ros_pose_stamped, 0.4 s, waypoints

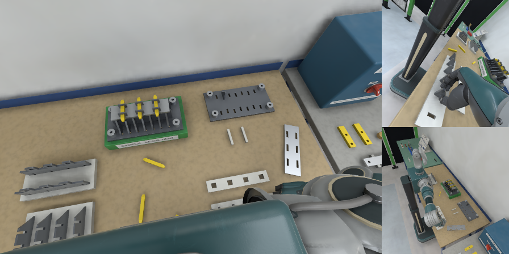R 87 -310 44, 1 7 -100, 0 100 7, 15, tips 15 33 124, 24 63 125, 6 62 125, -10 40 65, -21 39 59. Base. Head -10 64. Camera 111 -17 677, 43 -7 -90, -17 -98 0
pose: {position: {x: 0.0869, y: -0.3099, z: 0.0436}, orientation: {x: 0.000, y: 0.999, z: 0.034, w: 0.006}}
gripper: {position: 0.0151}
thumb: {thumb_x: 0.0151, thumb_y: 0.0326, thumb_z: 0.1241}
index: {index_x: 0.0236, index_y: 0.0629, index_z: 0.1252}
middle: {middle_x: 0.0065, middle_y: 0.0625, middle_z: 0.1251}
ring: {ring_x: -0.0099, ring_y: 0.0402, ring_z: 0.0655}
little: {little_x: -0.0215, little_y: 0.0390, little_z: 0.0591}
base: {forward: 0.0000, left: 0.0000, turn_left: 0.000}
head: {pan: -0.174, tilt: 1.116}

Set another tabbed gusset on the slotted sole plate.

pose: {position: {x: 0.0864, y: -0.3102, z: 0.0386}, orientation: {x: 0.000, y: 0.999, z: 0.033, w: 0.006}}
gripper: {position: 0.0139}
thumb: {thumb_x: 0.0148, thumb_y: 0.0342, thumb_z: 0.1244}
index: {index_x: 0.0236, index_y: 0.0600, index_z: 0.1254}
middle: {middle_x: 0.0066, middle_y: 0.0594, middle_z: 0.1252}
ring: {ring_x: -0.0099, ring_y: 0.0402, ring_z: 0.0666}
little: {little_x: -0.0206, little_y: 0.0390, little_z: 0.0592}
head: {pan: -0.174, tilt: 1.114}
